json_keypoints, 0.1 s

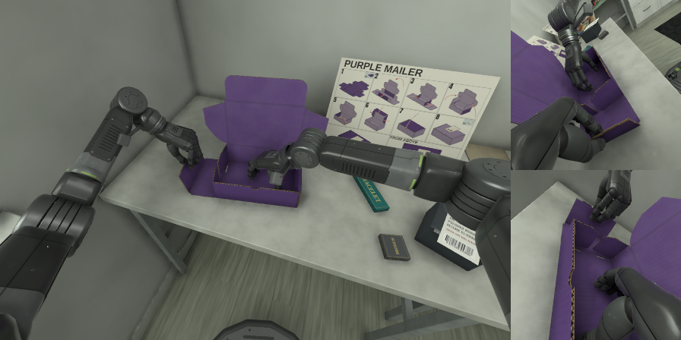R 530 1 17, 1 1 -100, 57 82 2, 80, tips 15 -1 125, 21 94 125, 4 94 125, -12 95 122, -27 95 107. L 560 229 59, 0 -5 -100, 1 100 -5, 0, tips 15 -38 124, 23 -50 126, 7 -52 125, -10 -40 64, -22 -39 58. Base. Head 3 44. Camera 109 5 545, 67 4 -74, 5 -100 0
{"right": {"points": [528.8, -0.8, 137.2, 501.8, -40.4, 16.3, 558.7, 41.6, 18.0], "thumb": [15.1, -0.6, 124.8], "index": [21.1, 94.0, 125.5], "middle": [4.4, 94.4, 125.2], "ring": [-12.2, 95.1, 121.7], "little": [-27.4, 94.7, 107.1]}, "left": {"points": [559.1, 235.1, 178.7, 559.6, 238.7, 58.4, 559.5, 218.7, 59.4], "thumb": [15.0, -37.9, 124.4], "index": [22.8, -50.1, 125.6], "middle": [6.8, -52.0, 125.1], "ring": [-9.8, -40.4, 64.4], "little": [-21.5, -39.3, 58.4]}, "base": [0.0, 0.0, 0.000], "head": [0.052, 0.768]}

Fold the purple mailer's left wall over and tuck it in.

{"right": {"points": [527.8, -2.3, 131.0, 505.8, -34.3, 9.7, 554.5, 35.6, 12.4], "thumb": [16.5, 9.0, 125.5], "index": [21.1, 94.2, 125.5], "middle": [4.6, 94.4, 125.2], "ring": [-12.1, 95.3, 121.7], "little": [-27.7, 96.0, 106.9]}, "left": {"points": [559.4, 229.8, 182.6, 559.7, 235.4, 62.3, 559.6, 215.4, 63.0], "thumb": [20.0, -72.1, 106.4], "index": [19.5, -35.5, 117.2], "middle": [4.3, -36.2, 115.2], "ring": [-9.8, -40.4, 61.5], "little": [-20.4, -39.8, 55.6]}, "base": [0.0, 0.1, 0.000]}
